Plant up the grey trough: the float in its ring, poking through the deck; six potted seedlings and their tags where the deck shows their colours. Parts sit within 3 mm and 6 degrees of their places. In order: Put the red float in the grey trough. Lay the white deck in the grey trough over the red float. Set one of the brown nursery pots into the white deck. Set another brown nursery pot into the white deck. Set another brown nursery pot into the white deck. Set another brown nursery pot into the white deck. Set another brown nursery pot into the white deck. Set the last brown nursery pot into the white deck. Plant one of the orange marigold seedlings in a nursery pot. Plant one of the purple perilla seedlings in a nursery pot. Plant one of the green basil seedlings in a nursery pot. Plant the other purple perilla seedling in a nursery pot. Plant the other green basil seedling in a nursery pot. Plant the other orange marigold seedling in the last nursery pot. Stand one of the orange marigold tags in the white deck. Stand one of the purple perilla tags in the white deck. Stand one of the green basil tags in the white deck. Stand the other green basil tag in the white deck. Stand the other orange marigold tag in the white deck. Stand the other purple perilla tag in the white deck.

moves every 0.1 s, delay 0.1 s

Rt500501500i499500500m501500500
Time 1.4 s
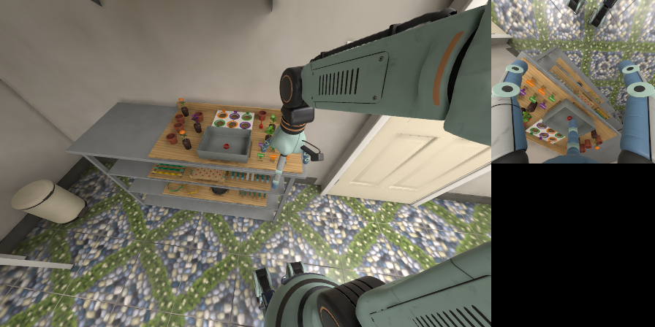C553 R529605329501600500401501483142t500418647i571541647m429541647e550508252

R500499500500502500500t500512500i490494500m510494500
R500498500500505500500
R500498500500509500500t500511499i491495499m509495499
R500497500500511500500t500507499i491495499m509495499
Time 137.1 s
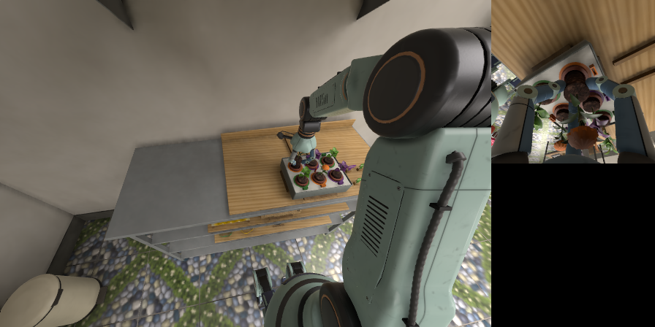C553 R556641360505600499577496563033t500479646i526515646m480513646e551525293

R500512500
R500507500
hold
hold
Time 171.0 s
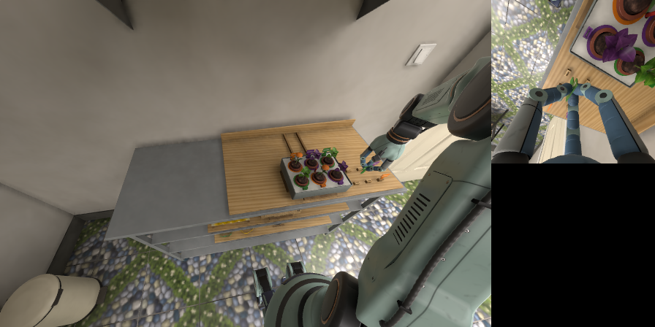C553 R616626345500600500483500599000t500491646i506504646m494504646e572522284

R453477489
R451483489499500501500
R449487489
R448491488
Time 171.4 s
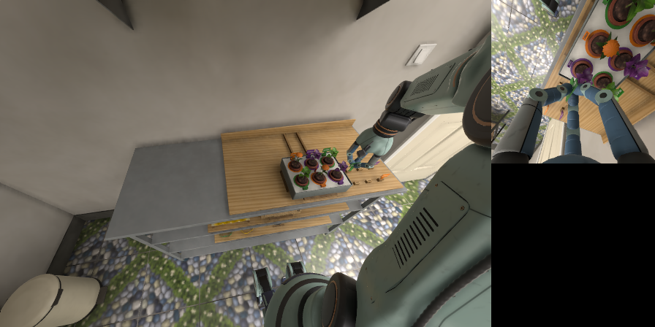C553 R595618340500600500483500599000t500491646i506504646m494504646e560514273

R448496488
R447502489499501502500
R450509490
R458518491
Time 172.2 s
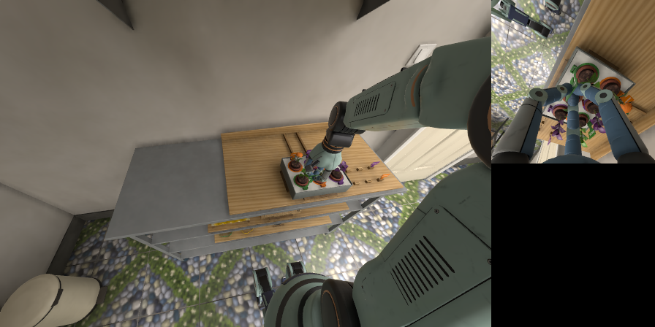C553 R562630332499600499484501599000t500491646i506504646m494504646e552512268

R498517500
R499510500
hold
hold
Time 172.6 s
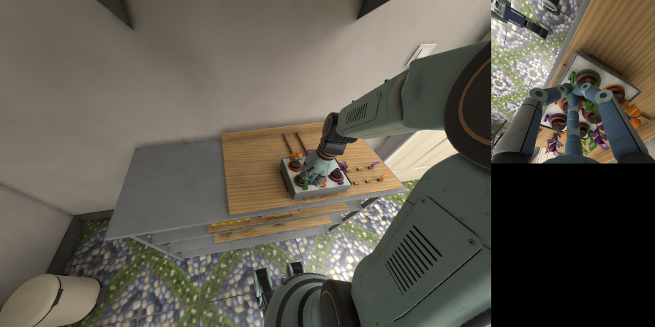C553 R561635333498600499484501599000t500491646i506504646m494504646e552513271

hold
R500502500
R500504500
R500505500
R500506500501501500500
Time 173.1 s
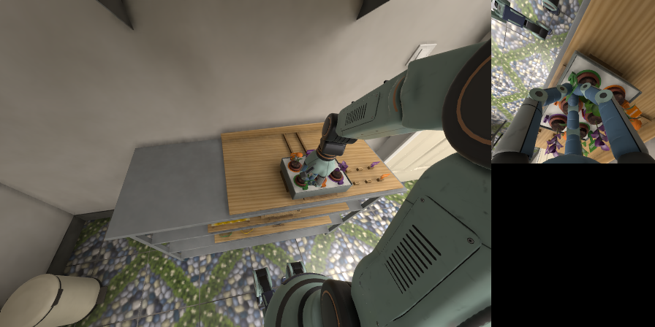C553 R561636333498600499484501599000t500491646i506504646m494504646e552514272

R500507500
R501507500500500500500
R500506500
R500504500
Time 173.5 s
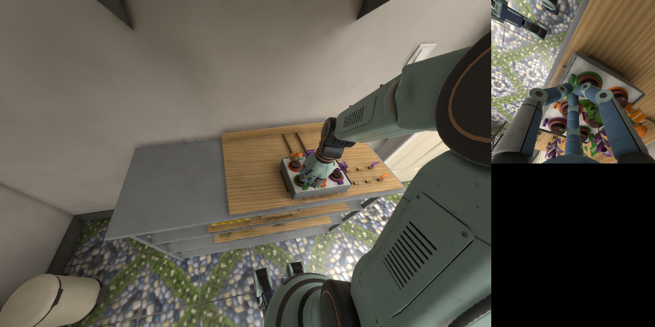C553 R562639333498600499485500599000t500491646i506504646m494504646e553514274

R500502500
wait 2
R500500500t500505497i493496496m507496496
R500499500t500499500i499500500m501500500
Rt500498500i502501500m498501500
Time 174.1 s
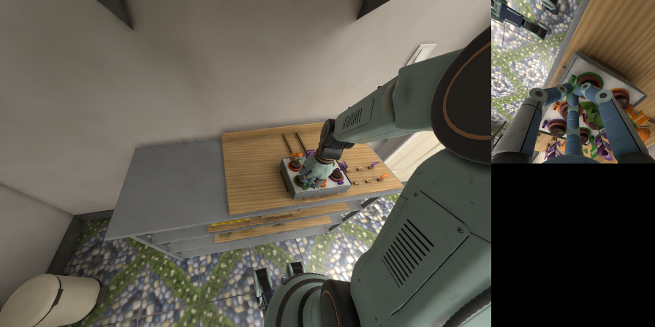C553 R562639333498600500485500599000t500490646i506504646m494504646e553514274

R500497501t500496500i504502500m496502500
R500490501t500490500i510505500m491505500
R500482500t500490500i509505500m491505500
R502473500t500495500
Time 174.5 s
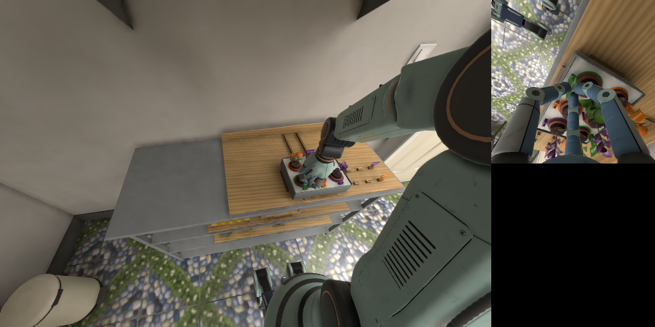C553 R562636333498600500485500599014t500483647i512507647m488507647e552513271

R505467501
R514464503
R525464506t500501500
R536473508
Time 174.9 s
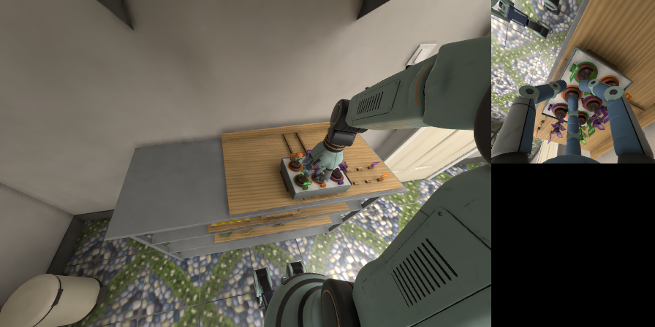C553 R566621334498600500485500599023t500480647i516510647m483510647e552511263

R545486509500499499500
R550497510
R550505511
R551511510
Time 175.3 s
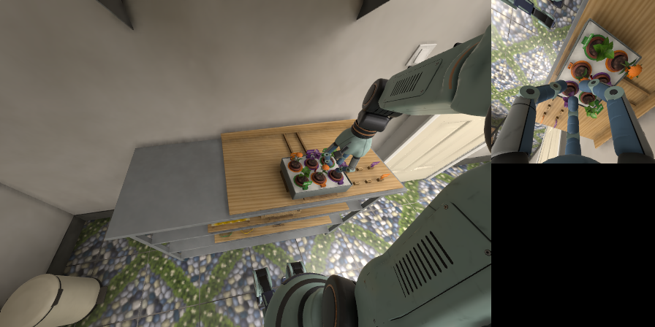C553 R585616338498600500484500599023t500480647i516510647m483510647e557513270

R551515510
R549517510
R548518510
R548518510
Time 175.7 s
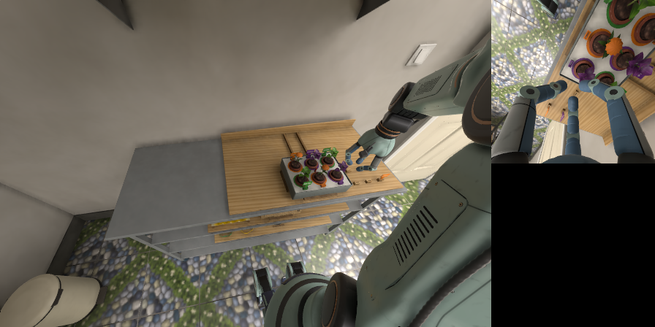C553 R607622342498600499484500599023t500480647i516510647m483510647e568519280

R549519510501500498500
R549519510
R548518510
R548518510
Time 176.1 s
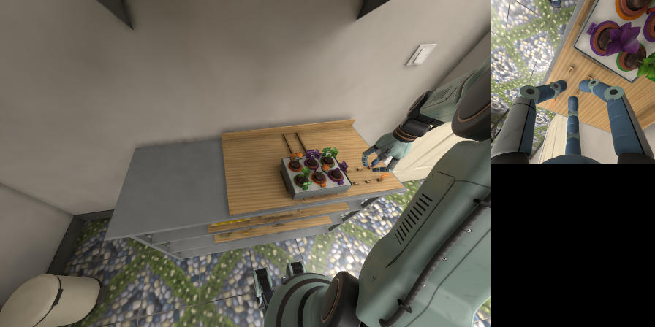C553 R628630346499600500484500599023t500480647i516510647m483510647e581528289

R548519510
R544519509
R537518508
R528520506
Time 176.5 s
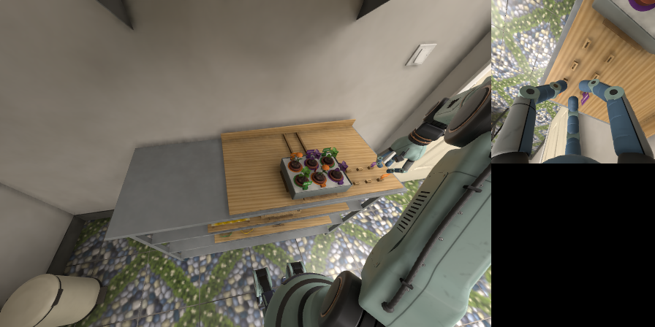C553 R648637350499600500484500599023t500480647i516510647m483510647e594540296

R521522504
R512520503
R506517502
R502510500
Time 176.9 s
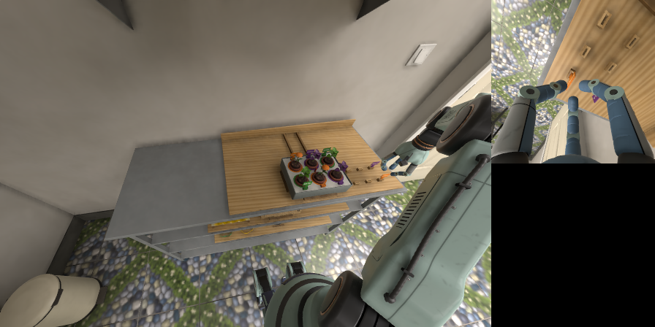C553 R656646352499600500484500599023t500480647i516510647m483510647e600547298

hold
R500500500
hold
R500501500t500505500i496497500m504497500
R500507500500499499500
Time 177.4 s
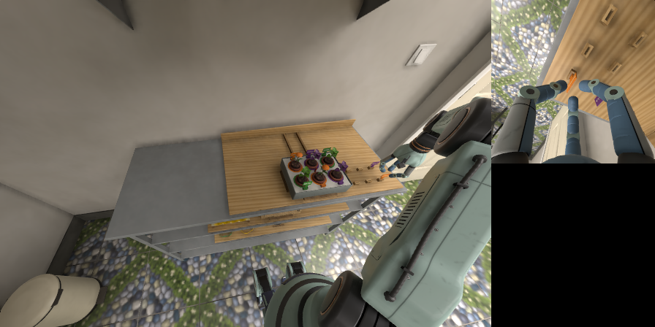C553 R657648352500600500484500599023t500481647i516510647m483510647e600548298

R500513500t500505500i495497500m504497500
R500513500t500505500i495497500m505497500
R500509500t500505500i495497500m505498500
R500505500t500505500i495497500m505497500
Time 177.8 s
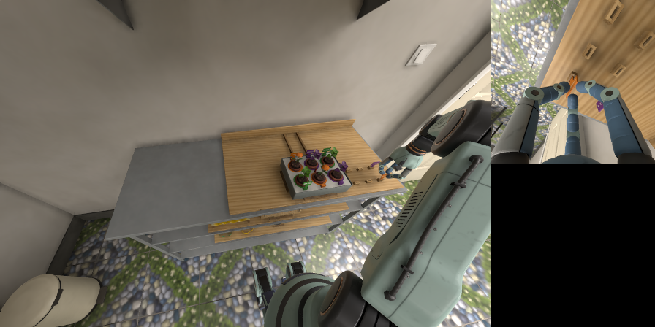C553 R657652352501600500483500599010t500487647i511506647m488506647e601549300

Rt500505500i495497500m505497500
Rt500500499i499500500m505497500
Rt500502499i497498499m502498499
Rt500506496i493495495m506496495
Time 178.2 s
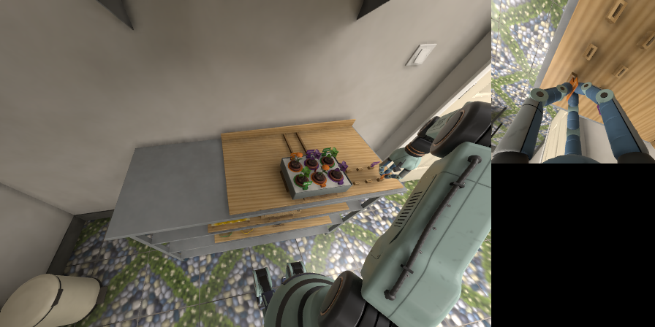C553 R657653352501600500483500599003t500489647i508505648m493505648e601550300

Rt500511495i488492492m510493492
Rt500513494i486491491m513492491
Rt500512494m512492492
hold
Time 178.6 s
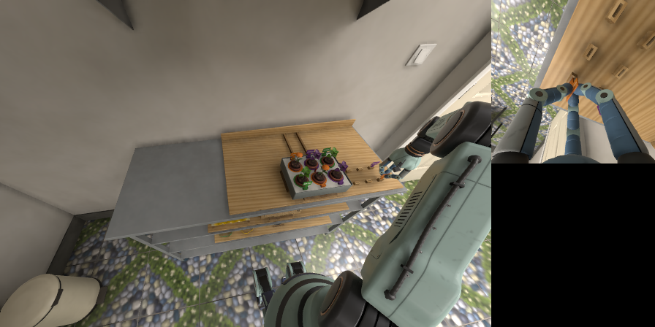C553 R657653352501600500483500599000t500491646i506504646m494504646e601550300

R500499500i488491491
R500497500
R500494500
R500490500
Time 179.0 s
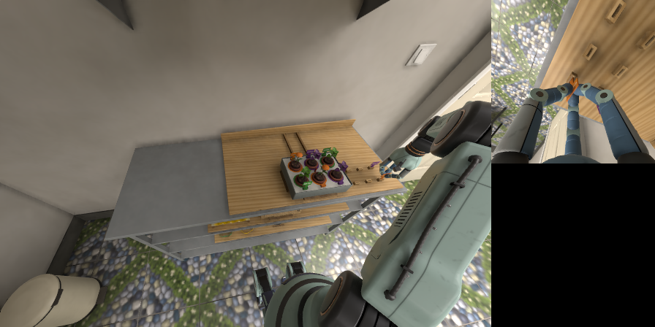C553 R657652352501600500483500599000t500491646i506504646m494504646e601549299

R500488500
R500488500
R500490500
R500494500
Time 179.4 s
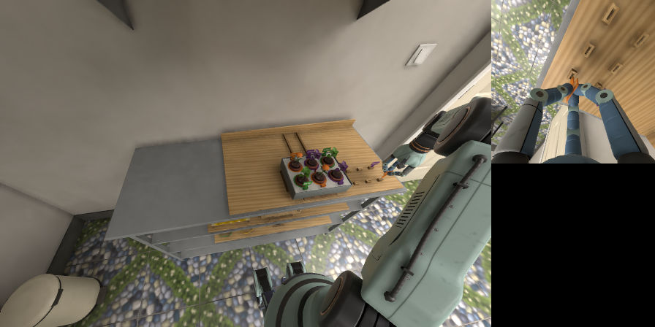C553 R657647352501600500483500599000t500491646i506504646m494504646e600547298

Ri489490492m511491492
hold
hold
R497491500
R493481499
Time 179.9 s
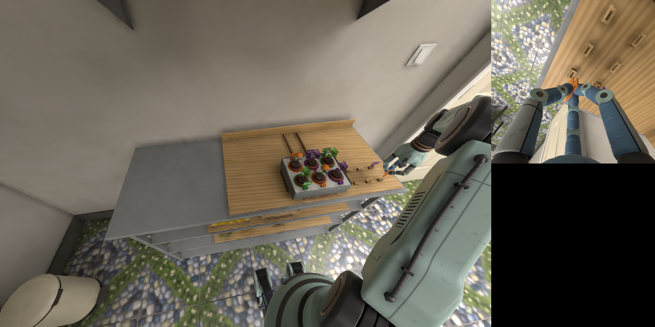C553 R656645352501600500483500599000t500491646i506504646m494504646e599546298

R483478496
R472479494
R460481492
R453484490
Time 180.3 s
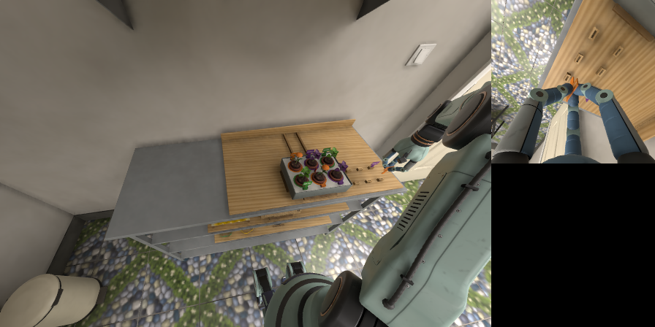C553 R645636350501600500483500599000t500491646i506504646m494504646e590535293

R450487489
R449487489
R449487490
R449487490
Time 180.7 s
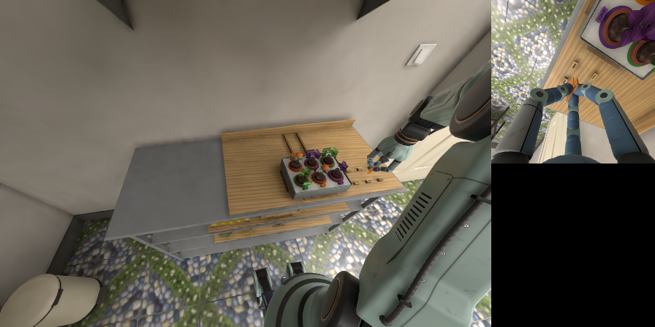C553 R622630345501600501483500599000t500491646i506504646m494504646e575524286

R449487489i490489492
R449487489
R449489490
R451492490499501501500
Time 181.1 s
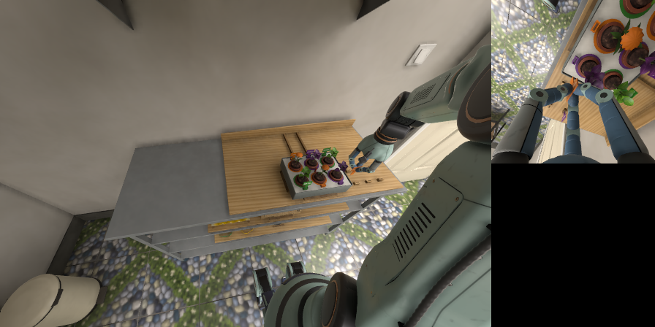C553 R600625340502600501483500599000t500491646i506504646m494504646e563516276

R456500491
R461508492
R472516494m510491493
R482521496
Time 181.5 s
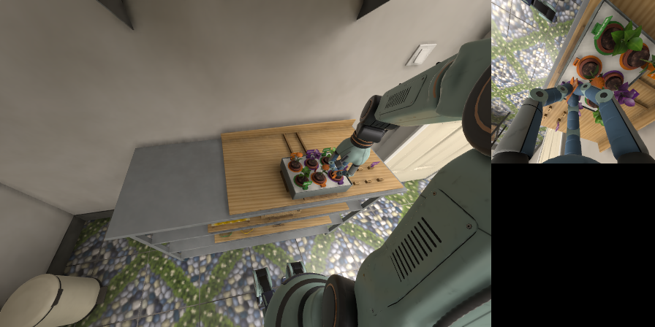C553 R584628336502600500484500599000t500491646i506504646m494504646e557514272

R491521498
R497516500
R499509500
hold
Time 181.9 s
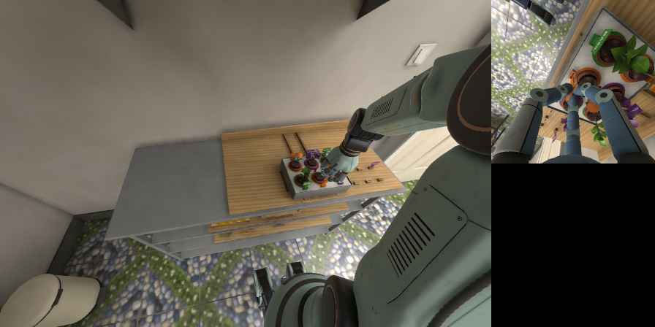C553 R581635336501600500484500599000t500491646i506503646m494504646e557515275

hold
hold
R500502500501500501500
R499504499
R500505499
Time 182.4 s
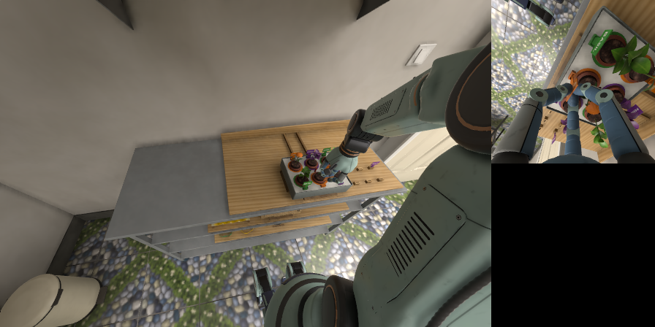C553 R581635336500600501484499599000t500491646i506503646m494504646e558515275

R500506499
R500507500
R500508500
R500506500t500512493m509491493
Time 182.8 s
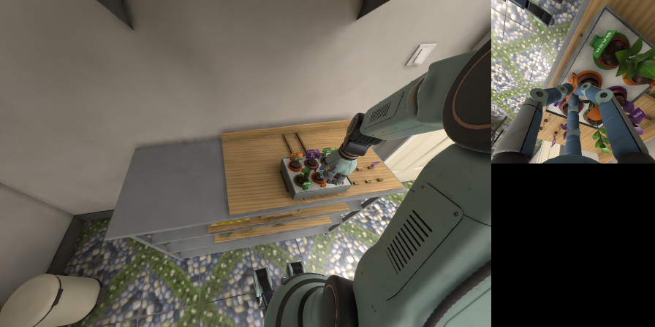C553 R581638336500600501484499599000t500491646i506503646m494504646e558516277

R500504500
hold
hold
hold
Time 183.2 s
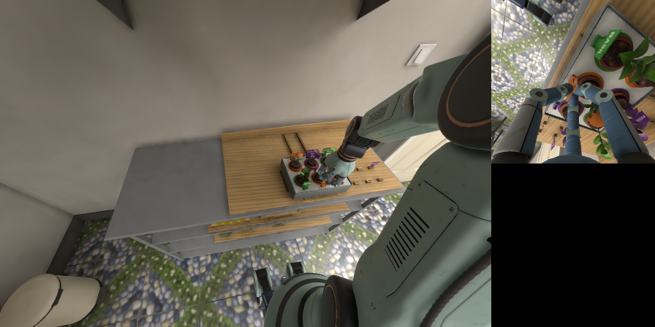C553 R581639336500600501484499599000t500491646i506503646m494504646e558516278

Rt500506497i495494496m504496497
R500499500t500501500i499500500m501500500
R500498501t500498500i502501500m498501500
R500496501t500496500i504502500m496502500
R499490500t500490499i510505499m491504499
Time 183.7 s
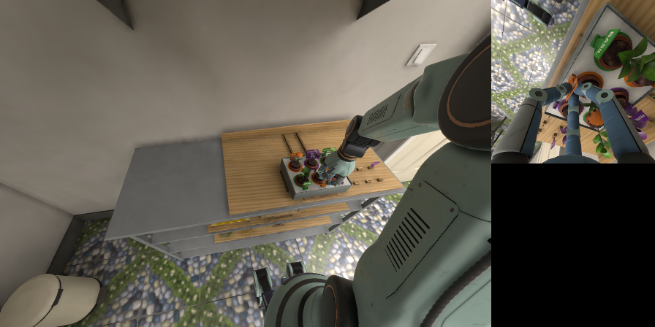C553 R581639336500600501484499599004t500488647i508505646m492505646e558516277

R500481500t500490499i511506500m491505500
R502472501t500494500i507504501
R505464502t500499501i503502501
R513460506
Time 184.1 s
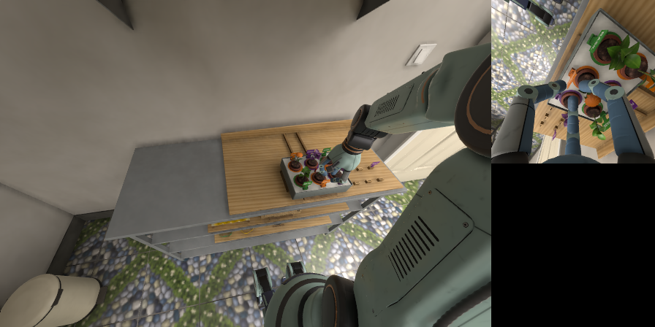C553 R582627336500600501484499599024t500480647i517510647m483510646e556513271

R524460511500500500500t500501500
R537474517
R546490521
R549505523
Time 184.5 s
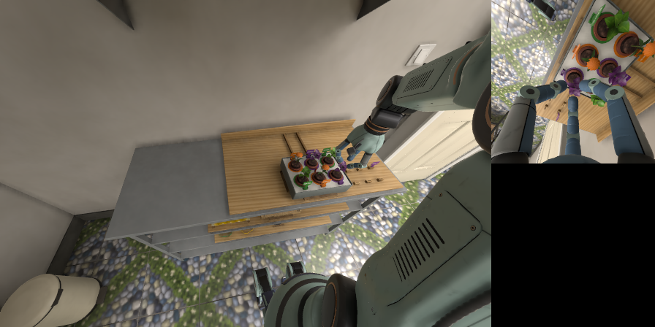C553 R596615343500600501484499599023t500481647i517510647m483510646e561515274

R548514523
R547520522
R546524521
R545527520
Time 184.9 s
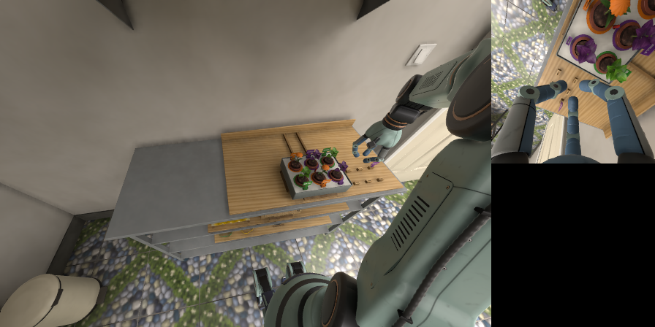C553 R617622352499600500484499599023t500481647i517510647m483510646e573524287

R546528520
R545528521
R544527521
R542526519
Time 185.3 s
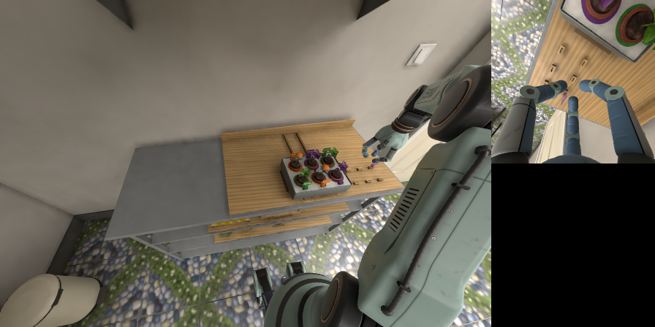C553 R636634361499600500484500599023t500481647i517510647m483510646e587539299

R537524517
R532522515
R526520512
R518518508
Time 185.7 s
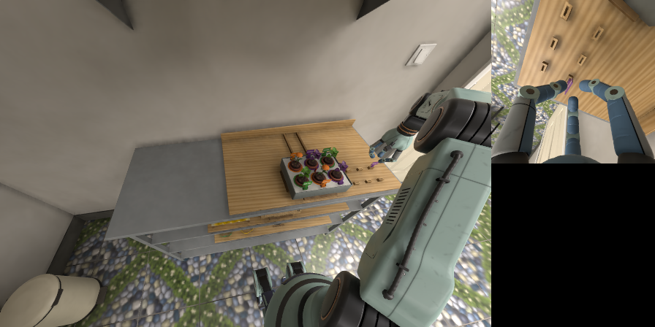C553 R651643368499600500484500599023t500481647i517510647m483510646e598554305

R511516505
R505509503500500499500
hold
hold
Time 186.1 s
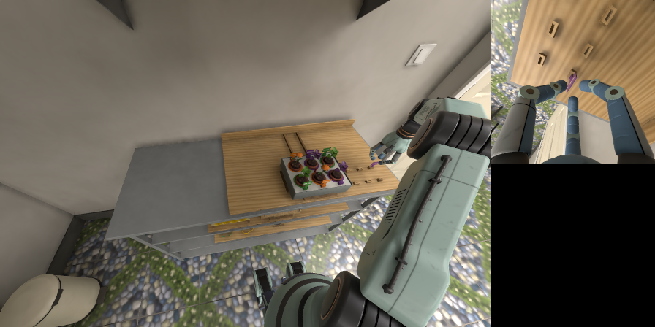C553 R654647369500600500484500599023t500481647i517510647m483510646e600559306

hold
R500508500t500505500i495497500m503498500
R501515500500499500500
R501514500t500505500i495497500m504498500
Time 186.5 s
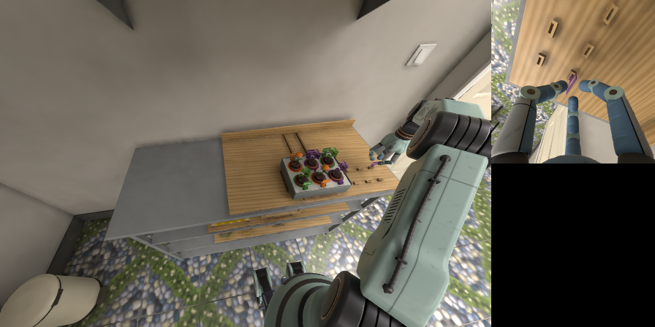C553 R654650370500600500484500599017t500484647i514508647m485509646e601560307

R500509500t500505500i495497499m504498500
R500504500t500505500i495497499m504498500
R500501500t500505500i495497500m504498500
Rt500505500m504498500
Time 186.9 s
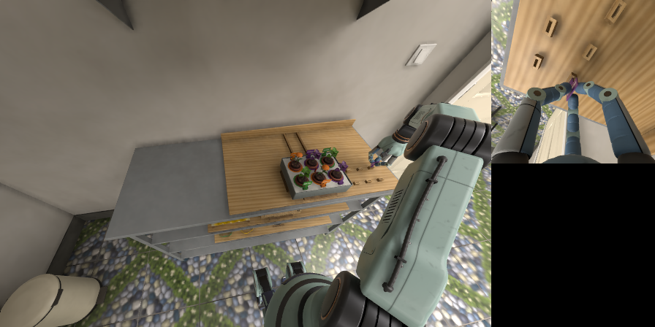C553 R654653369500600500483500599007t500489647i509505647m489507646e601561307

Rt500500499i501500500m504497500
Rt500499499i501500499m504497500
Rm505497499
Rt500501499i499499499m501499499
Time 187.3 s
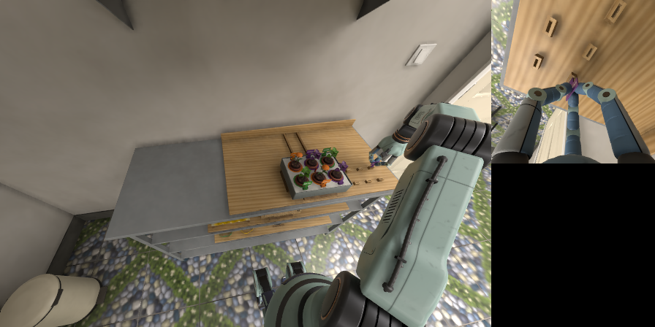C553 R654653369500600500483500599004t500489646i509506646m493505647e601561307

Rt500506498i494496497m505497497
Rt500510496i489493494m509494494
Rt500511495i487492492m512492492
R500497500
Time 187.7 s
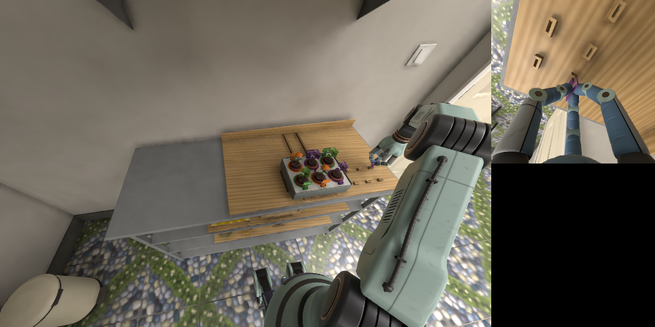C553 R654653369500600500483500599000t500491646i506504645m494504646e601561307

R500494500t500510495
R500490500
R500488500
R500488500
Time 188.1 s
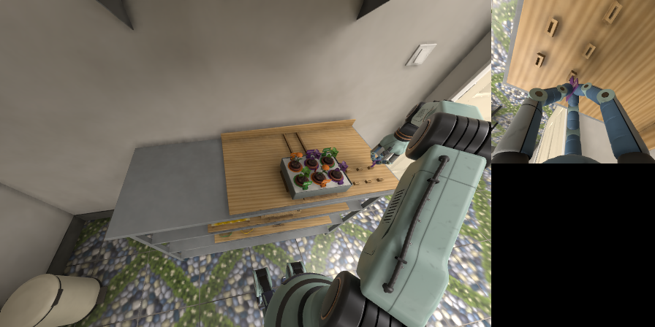C553 R654649370500600500483500599000t500491646i506504645m494504646e601559307

R500490500
R500494500
hold
hold
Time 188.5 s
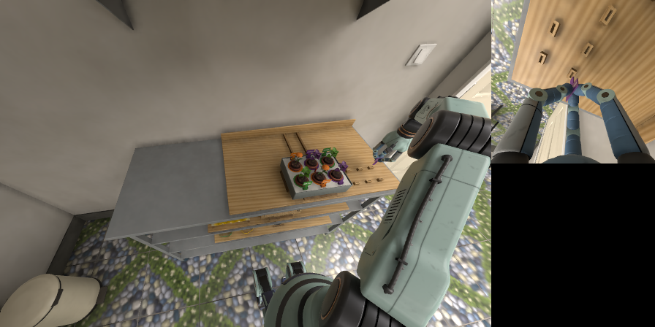C553 R654646369500600500483500599000t500491646i506504645m494504646e600558306

R495492498
R489484494
R480479489
R473477485
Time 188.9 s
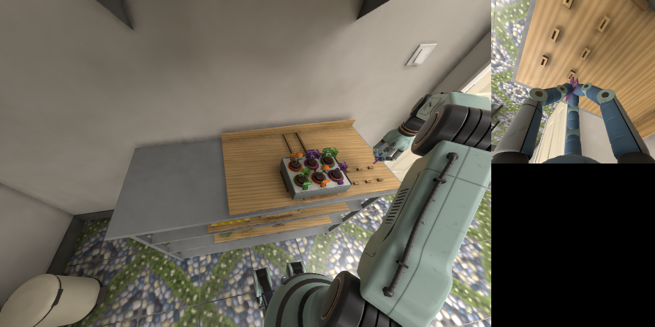C553 R649640367500600500483500599000t500491646i506504645m494504646e596550304

R466475481
R461474478
R459472477
R458472476
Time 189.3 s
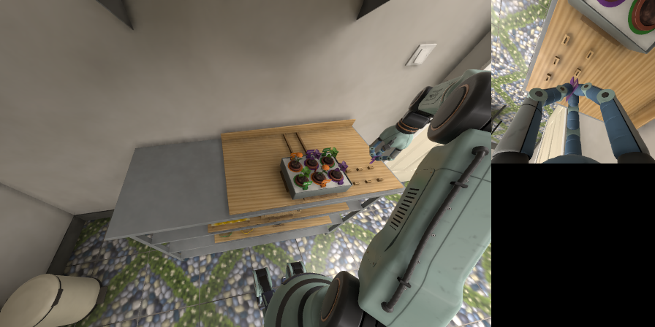C553 R633629358501600501483499599000t500491646i506504645m494504646e583533294

R457473476499499500500
R456476476
R455483475
R455493475
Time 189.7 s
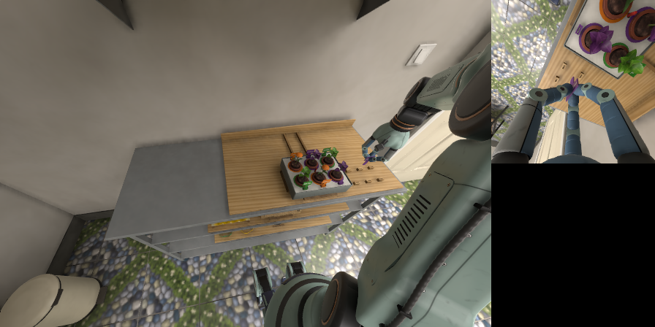C553 R614619347502600501482499598000t500491646i506504645m494504646e569520282

R461508479
R470522484
R482528490500500500500
R491527495
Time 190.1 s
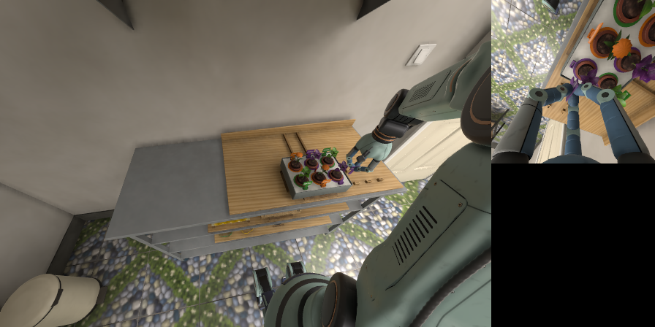C553 R601627339502600501482499598000t500491646i506504645m494504646e563516277

R496523498
R499518499
R500510500
hold
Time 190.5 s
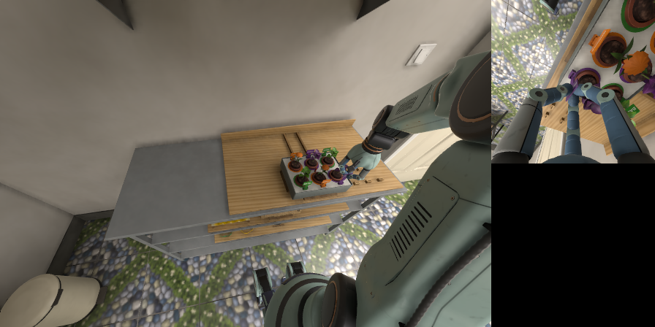C553 R600635339501600501482500598000t500491646i506504645m494504646e565518280

hold
hold
R500501500499500500500
R500503500t500511494m510493493
R500505500
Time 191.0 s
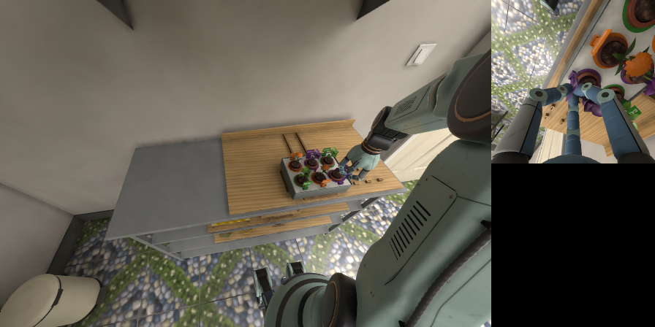C553 R600635339501600500482500598000t500491646i506504645m494504646e565519281

R500506499
R500507499
R500508500
R499507500
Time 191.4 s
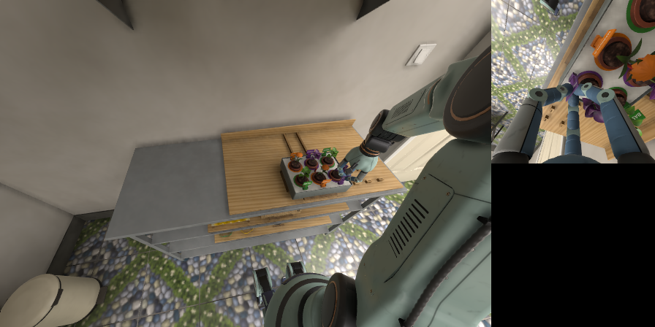C553 R600638339501600500482500598000t500491646i506504645m494504646e566520282

R500504500
R500502500
Ri488492492
hold
hold
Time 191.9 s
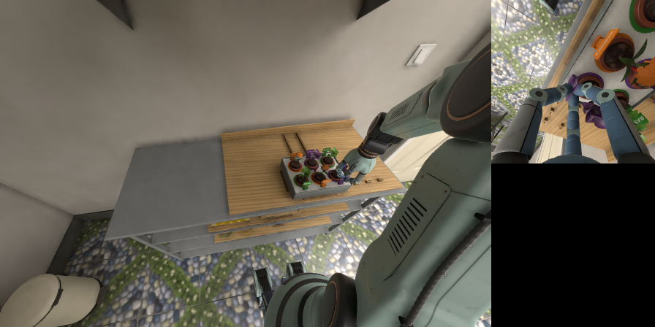C553 R600639339501600500482500598000t500491646i506504645m494504646e566520283

R500499500t500505497i494496496m505497497
Rt500501500i500500501m501500500
R500498501t500498500i502501500m498501500
R500497500t500496500i504502500m496502500
